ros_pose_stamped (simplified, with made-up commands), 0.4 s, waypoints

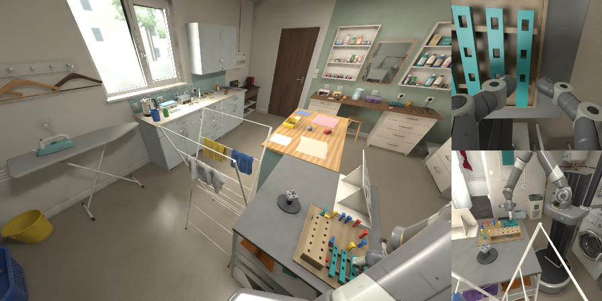R 313 -397 944, -4 -6 -100, -47 -88 7, 25, tips 0 -25 176, 30 125 157, 0 23 178, -30 125 157. Base. Camera 27 169 1738, 80 12 -58, 14 -99 0
pose: {position: {x: 0.3131, y: -0.3967, z: 0.9437}, orientation: {x: 0.969, y: -0.242, z: -0.010, w: 0.035}}
gripper: {position: 0.0248}
thumb: {thumb_x: 0.0000, thumb_y: -0.0251, thumb_z: 0.1758}
index: {index_x: 0.0303, index_y: 0.1246, index_z: 0.1568}
middle: {middle_x: 0.0000, middle_y: 0.0230, middle_z: 0.1784}
ring: {ring_x: -0.0303, ring_y: 0.1247, ring_z: 0.1566}
base: {forward: 0.0000, left: 0.0000, turn_left: 0.000}

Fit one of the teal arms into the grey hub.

pose: {position: {x: 0.3074, y: -0.4052, z: 0.9094}, orientation: {x: 0.970, y: -0.242, z: -0.010, w: 0.035}}
gripper: {position: 0.0247}
thumb: {thumb_x: 0.0000, thumb_y: -0.0252, thumb_z: 0.1757}
index: {index_x: 0.0303, index_y: 0.1249, index_z: 0.1569}
middle: {middle_x: 0.0000, middle_y: 0.0231, middle_z: 0.1783}
ring: {ring_x: -0.0303, ring_y: 0.1239, ring_z: 0.1574}
